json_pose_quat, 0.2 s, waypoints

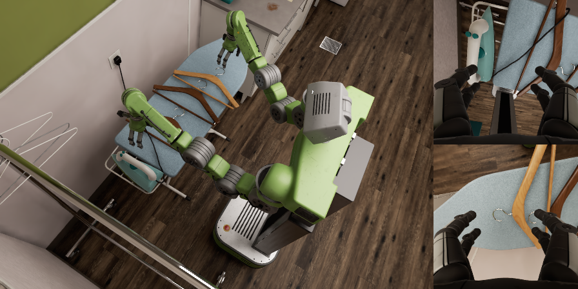R 592 -463 1055, 1 0 -100, 14 99 0, 100, tips 18 -59 147, 18 58 147, -18 58 147, -18 -57 147. L 669 181 1089, 0 0 -100, 23 -97 0, 100, tips 18 59 147, 18 -57 147, -18 -57 147, -18 57 147. Camera 154 625 2257, 16 -44 -88, -85 -51 10
{"right": {"position": [0.592, -0.463, 1.055], "rotation": [0.003, 0.071, 0.997, -0.001], "gripper": 0.100, "thumb": [0.018, -0.059, 0.147], "index": [0.018, 0.058, 0.147], "middle": [-0.018, 0.058, 0.147], "ring": [-0.018, -0.057, 0.147]}, "left": {"position": [0.669, 0.181, 1.089], "rotation": [0.002, -0.993, -0.117, 0.001], "gripper": 0.100, "thumb": [0.018, 0.059, 0.147], "index": [0.018, -0.057, 0.147], "middle": [-0.018, -0.057, 0.147], "ring": [-0.018, 0.057, 0.147]}}

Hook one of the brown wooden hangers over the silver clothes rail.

{"right": {"position": [0.572, -0.436, 1.020], "rotation": [0.003, 0.119, 0.993, 0.000], "gripper": 0.085, "thumb": [0.018, -0.053, 0.147], "index": [0.018, 0.046, 0.147], "middle": [-0.018, 0.046, 0.147], "ring": [-0.018, -0.045, 0.147]}, "left": {"position": [0.661, 0.170, 1.078], "rotation": [-0.002, -0.980, -0.198, 0.002], "gripper": 0.086, "thumb": [0.018, 0.054, 0.147], "index": [0.018, -0.046, 0.147], "middle": [-0.018, -0.046, 0.147], "ring": [-0.018, 0.046, 0.147]}}
